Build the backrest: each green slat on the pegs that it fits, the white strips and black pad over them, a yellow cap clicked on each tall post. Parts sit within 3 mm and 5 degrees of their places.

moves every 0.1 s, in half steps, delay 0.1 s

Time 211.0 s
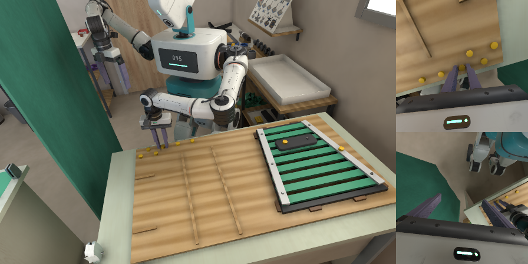C540 R392617489501600500586500450128e370546561 L440677441500600500400500500027e509610411

hold
L500500500500500500473
hold
hold
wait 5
L500476500e499480497
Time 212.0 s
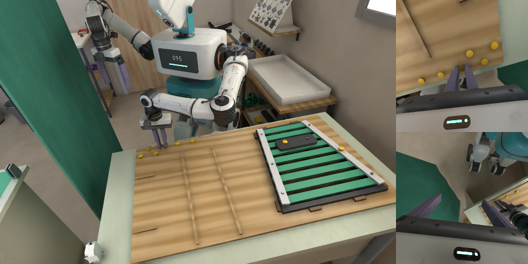C540 R392617489501600500586500450128e370546561 L440677441500600500400500500018e509610411

L503448499
L511424497
L523416492
L554438480
L585472469
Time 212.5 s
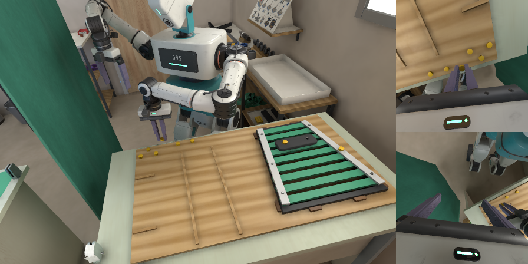C540 R392617489501600501586500450128e370546561 L442662440499600500400499500018e511602409

L600492463
L602498462
L602502462
L602502462
L602502462
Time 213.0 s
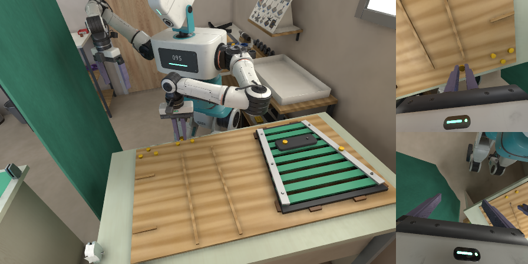C540 R392617489501600500586500450128e370546561 L468658430499600500400499500018e540601407

L602500462
L602500462
L601500461
L601502461
L601500461
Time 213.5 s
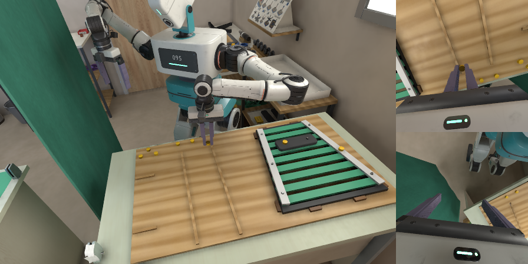C540 R392617489501600500586500450128e370546561 L496659420499600500400499500018e572600418

L602500467
L605500475
L607500483
L607500492
L608500502
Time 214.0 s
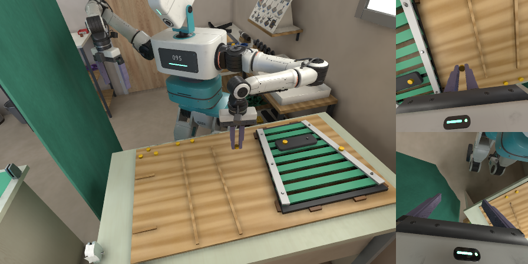C540 R392617489501600500586500450128e370546561 L525659412499600500400499500018e595596440

L607500508e548484604
L606500514e538494602
L607500517
L607500522
L605500525
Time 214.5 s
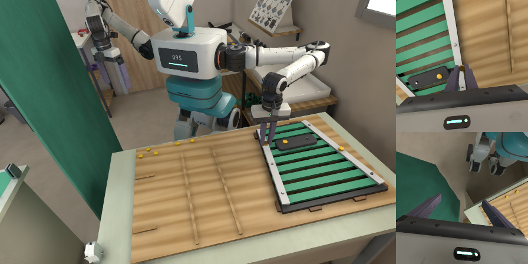C540 R392617489501600500586500450128e369545561 L554659415499600500400499500018e607592469

L605500525
L606500528e498494583
L605500530e495500579
L600500529e493502567
L586508526e492498548
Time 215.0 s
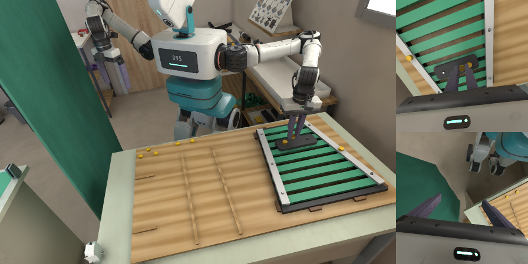C540 R392617489501600501586500450128e370546561 L583659423499600500400499500018e608590494

L566516520e494502528
L540522510
L519526503
L506518501
L502506501
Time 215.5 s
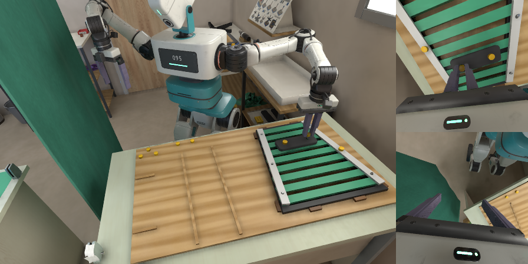C540 R392617489501600500586500450128e370546561 L598663427500600500400500500018e606591502

hold
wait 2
L499500497
hold
L499502497
L500504500
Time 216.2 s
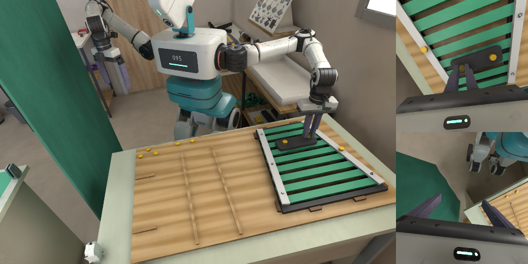C540 R392617489501600500586500450128e370546561 L599664427500600500400500500018e606591502

L500506500
L500508500
L500510500
L500512500
L500512500
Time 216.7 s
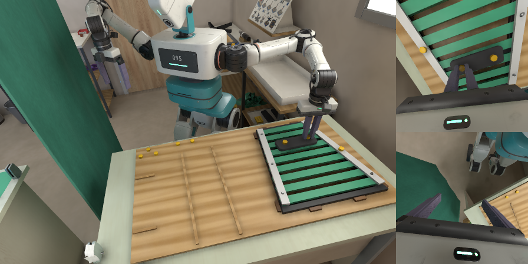C540 R392617489501600500586500450128e370546561 L599666427500600500400500500018e606591501

L500512500
L500516500
L500520500
L501502498
L500502500
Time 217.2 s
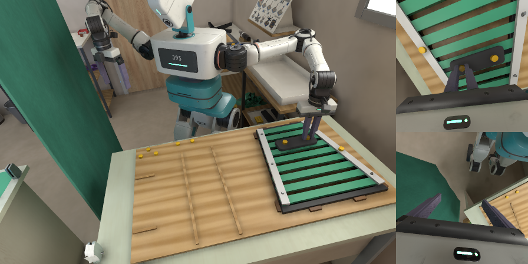C540 R392617489501600500586500450128e370546561 L599667427500600500400500500018e606591501

hold
hold
hold
hold
L500500500500500500510
L500500500500500500509
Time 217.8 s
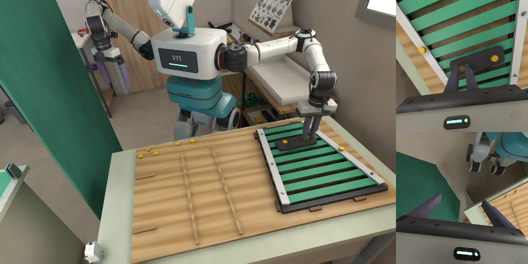C540 R392617489501600500586500450128e370546561 L599667427500600500400500500018e606591501

hold
hold
L500496500
L494476499
L484458496
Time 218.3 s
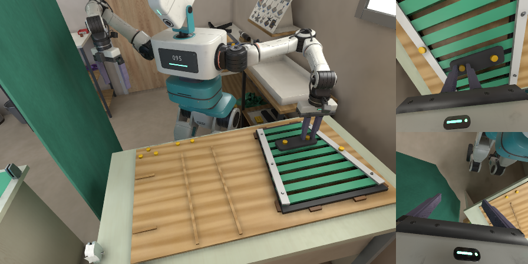C540 R392617489501600500586500450128e370546561 L598666427500600500400500500027e606590501

L450462487
L416474475e508500456
L398488470e510508439
L394496469
L393500471
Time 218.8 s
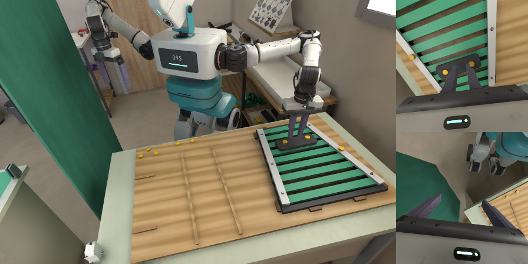C540 R392617489500600500586500450128e370546561 L579658421500600500400500500027e608590493

L393500471
L394502474
L393500476
L391500479
L390500484
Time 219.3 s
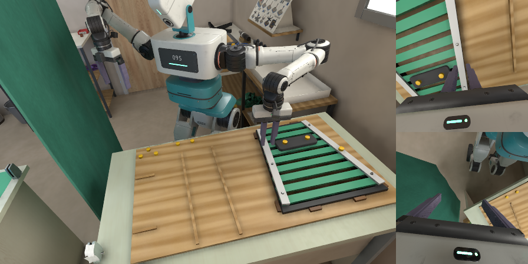C540 R392617489500600500586500450128e370546561 L550658414500600500400500500027e606591467

L392500489
L391500495
L391500504
L390500513
L392500523e420518413
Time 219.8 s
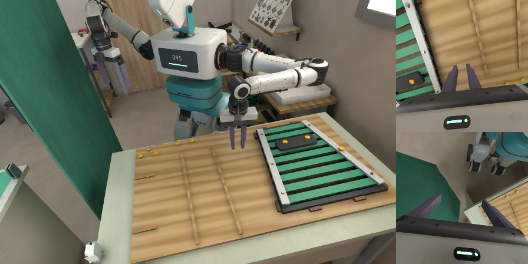C540 R392617489500600500586500450128e370546561 L520658413500600500400500500027e593597438

L393500529e411512420
L394500531e405512428
L394500531e398512436
L393500529e392508443
L392500523
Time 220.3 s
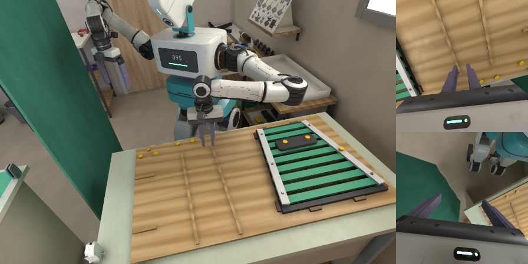C540 R392617489500600501586500450128e370545561 L491658421501600500400501500027e568601416

L391500520
L391500520
L392500519
L391500516
L391500516
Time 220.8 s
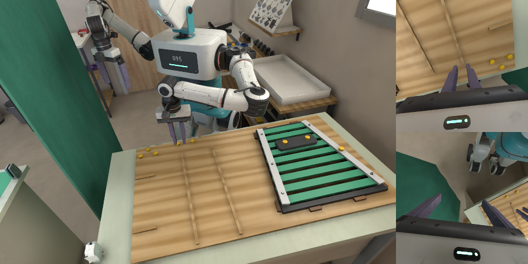C540 R392617489500600501586500450128e370546561 L461659426501600500400501500027e535602407

L393500517
L401506514
L416512511
L447522505
L474532502
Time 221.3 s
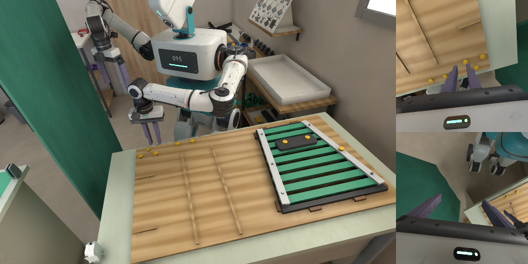C540 R392617489500600501586500450128e370546561 L435660430501600500400501500027e508602410

L491536500
L498534499
L500520500
L500508500
hold
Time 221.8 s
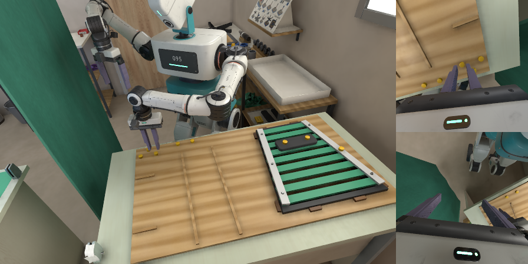C540 R392617489501600501586500450128e370546561 L433668430500600500400500500027e505606412

hold
L500512500
L499526502
L501532503
L502530501
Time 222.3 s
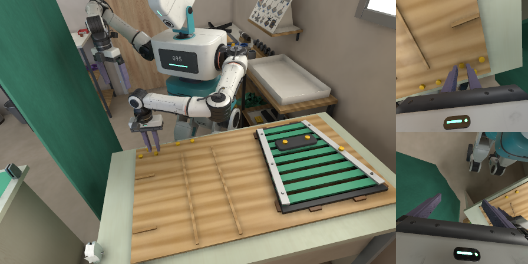C540 R392617489501600500586500450128e370546561 L433672430500600500400500500027e506608412

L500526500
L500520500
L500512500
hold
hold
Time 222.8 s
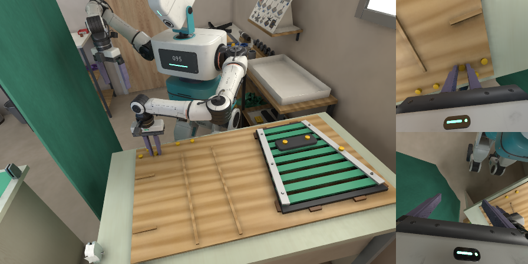C540 R392617489501600500586500450128e370546561 L433677430500600500400500500027e506611412

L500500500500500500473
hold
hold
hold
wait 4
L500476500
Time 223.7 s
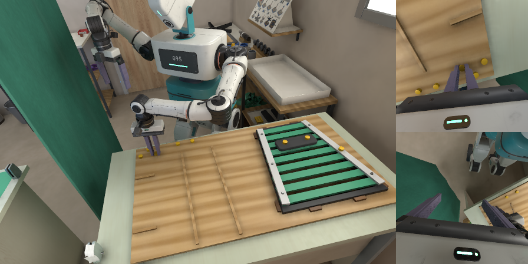C540 R392617489501600500586500450128e370546561 L433677430500600500400500500018e506611412

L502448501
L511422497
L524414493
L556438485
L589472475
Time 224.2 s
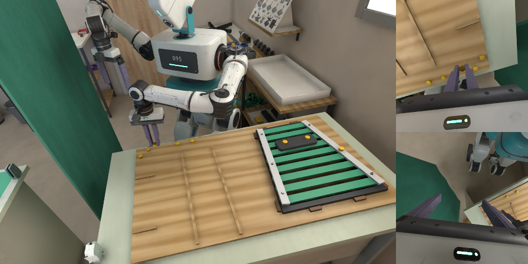C540 R392617489501600500586500450128e370546561 L437660429499600500400499500018e508603410

L605494471
L607500471
L607502471
L607502471
L607500471e610492516
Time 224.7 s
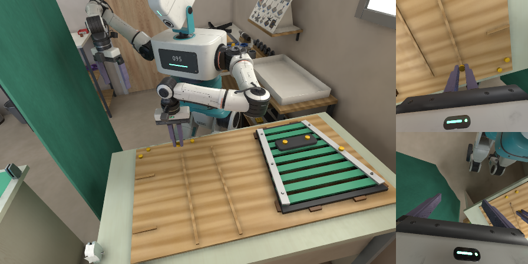C540 R392617489501600500586500450128e370546561 L465658422499600500400499500018e536603407

L605500471e609488525
L605502471
L605502471
L605500471
L605498471
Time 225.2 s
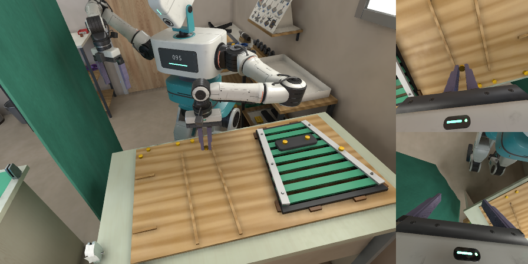C540 R392617489501600500586500450128e369546561 L494658414499600500400499500018e566601415

L607500471
L605500471
L605500471
L605500471
L605500471
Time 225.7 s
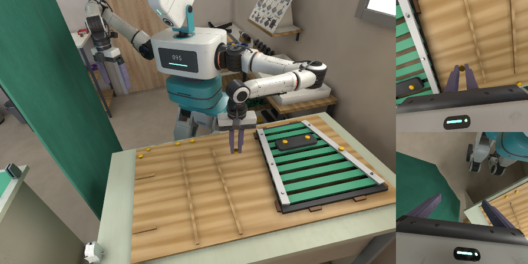C540 R392617489501600500586500450128e369546561 L523658406499600500400499500018e590597434

L604500472
L602500471e535490560
L595504472e527496551
L572514480
L545524488
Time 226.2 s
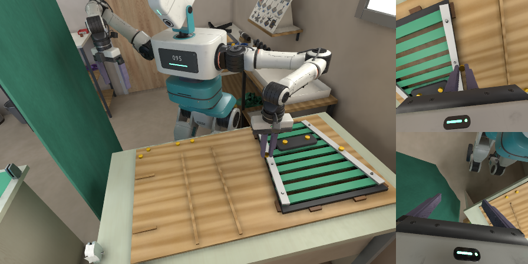C540 R392617489501600500586500450128e370546561 L550659398499600500400499500018e602594452

L522532494
L508532498
L503520499
hold
hold
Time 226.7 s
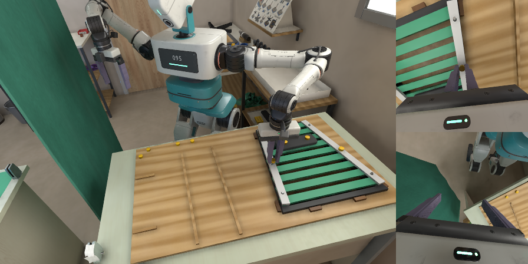C540 R392617489501600500586500450128e370546561 L555666397500600500400500500018e603593455

hold
L498500499
L498502499
L498506499
L500510500
L500510500
L500510500
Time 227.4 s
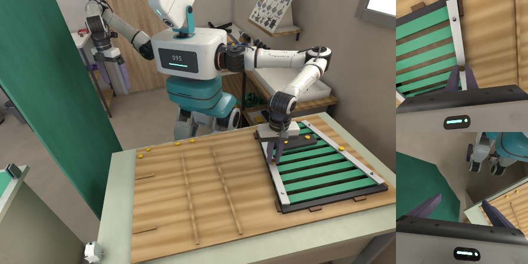C540 R392617489501600500586500450128e370546561 L555667397500600500400500500018e603593455

L500512500
L500512500
L500512500
L500516500
L500520500
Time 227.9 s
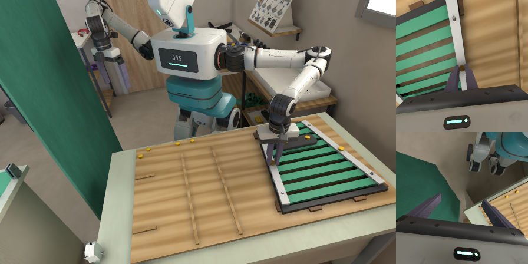C540 R392617489501600500586500450128e370546561 L555669397500600500400500500018e602593454

L501502498
L500502500
hold
hold
hold
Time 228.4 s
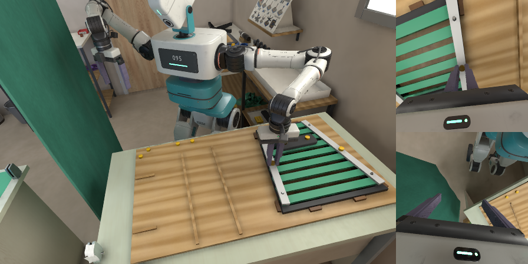C540 R392617489501600500586500450128e370546561 L555669397500600500400500500018e602593454

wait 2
L499508502
L499512502
L499518502
L499522502
L501526503
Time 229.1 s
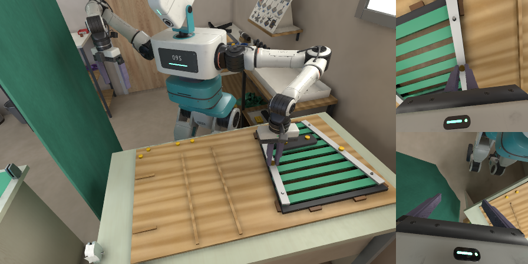C540 R392617489501600500586500450128e370546561 L555669397500600499400500500018e602593454

L501530503
L499530502
hold
L501518503
L501510503
L499504502
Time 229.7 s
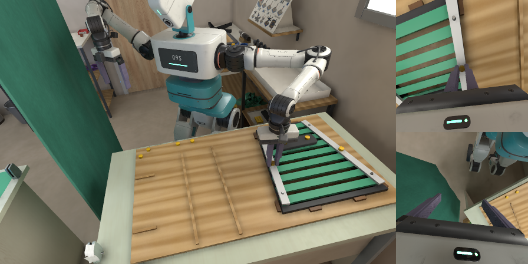C540 R392617489501600500586500450128e370546561 L555670397500600499400500500018e602593454

L499500502
L499498502
hold
hold
L499498502500500500510
L499498502500500500509
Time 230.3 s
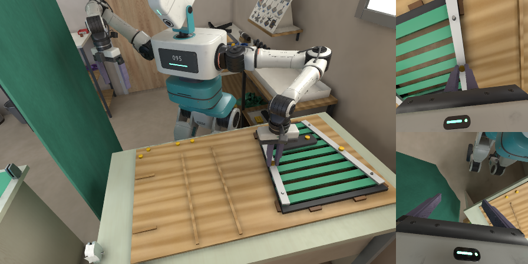C540 R392617489501600501586500450128e370546561 L555670397500600500400500500018e602593454

hold
hold
hold
hold
L500488500
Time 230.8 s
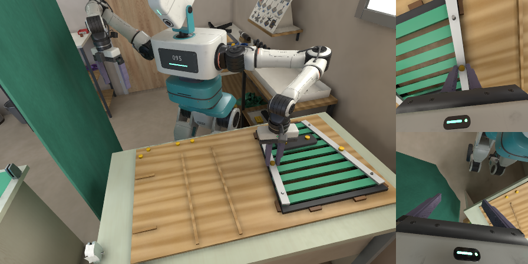C540 R392617489501600500586500450128e370546561 L555669397500600500400500500027e602593455

L497464501
L477452505
L440456513
L411470517
L397486521
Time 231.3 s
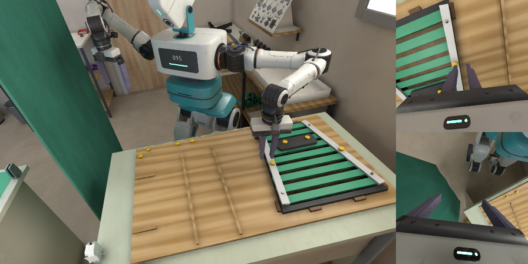C540 R392617489501600500586500450128e370546561 L546660399500600499400500500027e601593452

L394498524
L394502524
L394502524
L392500523e432512424
L392500523e421510427
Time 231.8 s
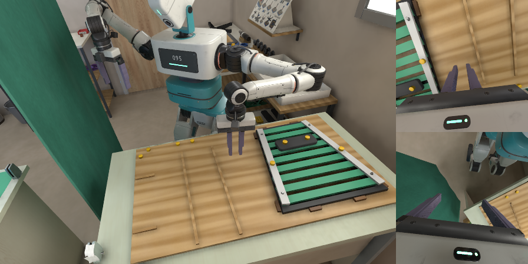C540 R392617489500600501586500450128e370546561 L517659405500600500400500500027e589599433

L392500523
L394502524
L394500524
L392500523
L392500523
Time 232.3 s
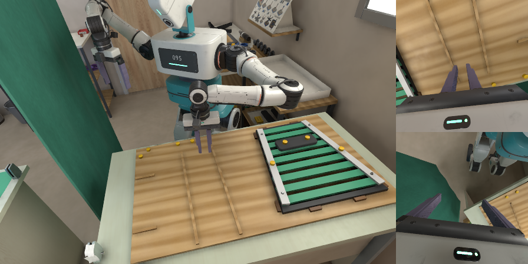C540 R392617489500600501586500450128e370546561 L487659412501600500400501500027e564602414

L394500524
L394500524e392496480
L392500523
L392500523
L392500523
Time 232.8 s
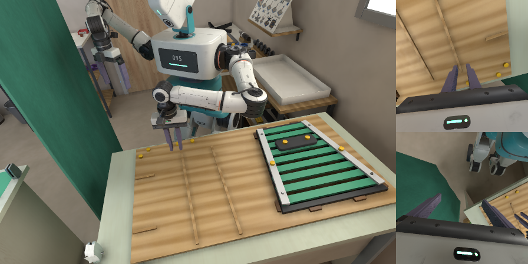C540 R392617489500600501586500450128e370546561 L457659418501600500400501500027e533603407

L392500523
L394500524
L395500522
L400504521
L410508519
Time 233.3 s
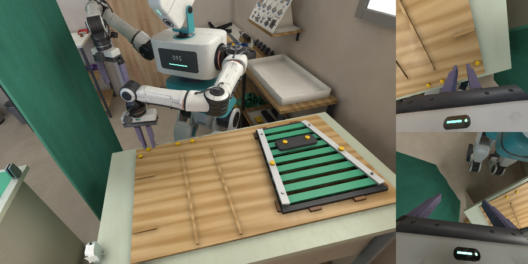C540 R392617489500600501586500450128e370546561 L428659424501600500400501500027e504602412

L432518513
L460528506
L484536500
L496536500
L500528500
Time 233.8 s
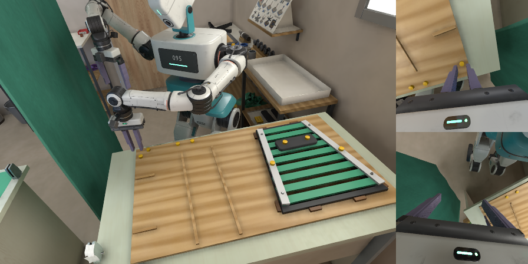C540 R392617489500600501586500450128e370546561 L415666427501600500400501500027e489603419

hold
hold
hold
L501514498
L502526496
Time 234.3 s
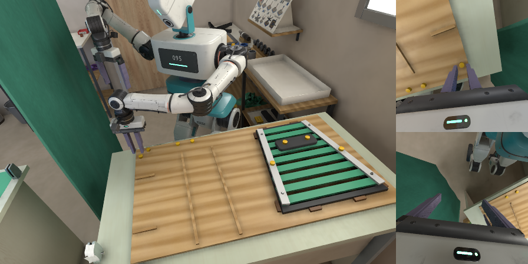C540 R392617489501600500586500450128e370546561 L415669427500600500400500500027e490605419

L502530496
L501526498
L500524500
L500522500
hold
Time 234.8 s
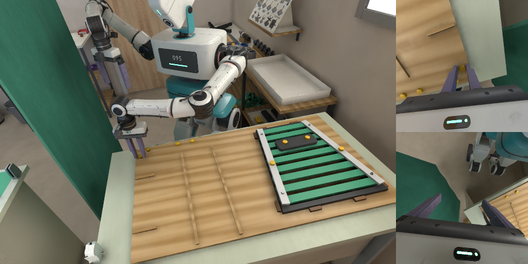C540 R392617489501600500586500450128e370546561 L416676427500600500400500500027e490609419

hold
L500500500500498500473
hold
hold
hold
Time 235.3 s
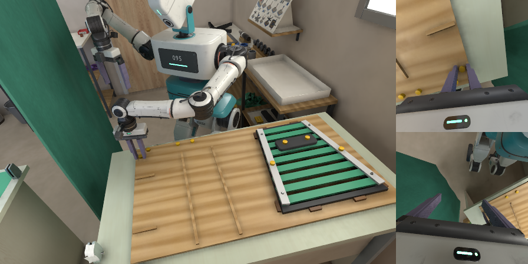C540 R392617489501600500586500450128e370546561 L416677427500600500400500499018e490609419

hold
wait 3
L500474500
L501446498
L510422494
L526414489
